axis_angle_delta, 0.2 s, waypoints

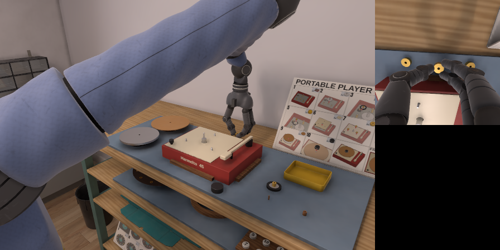R 904 -169 57, -2 1 -100, -1 -100 -1, 13, tips 0 -19 176, 15 18 178, -15 15 178. Base. Camera 29 -657 506, 69 61 -39, 65 -76 -3

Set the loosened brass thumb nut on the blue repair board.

position: 0.1 0.0 -1.5; rotation: -0.40 -0.91 -0.09 0.4; gripper: 0.0; thumb: 0.0 0.7 -0.2; index: 0.0 -0.6 -0.2; middle: 0.0 -0.3 -0.1
base: 0.0 0.0 0.0
